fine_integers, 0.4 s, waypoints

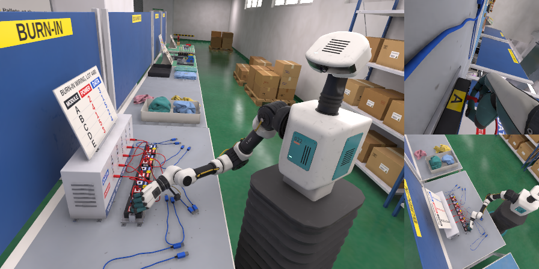R 524 -382 901, 81 -42 -40, 50 86 11, 0, tips 17 35 106, 19 55 108, 7 46 62, -10 43 55, -22 42 51. Base. Camera 734 375 1619, -52 -73 -44, -84 54 8
52429,-38230,90117,5793,19049,-2328,48,1687,3475,10629,1861,5494,10837,656,4552,6222,-1037,4347,5531,-2213,4215,5067,0,0,0

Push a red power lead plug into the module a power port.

52399,-38261,90359,5810,19048,-2315,0,2168,5348,9529,2291,3882,9722,656,4561,6225,-1051,4376,5489,-2172,4211,5074,-1,0,-2
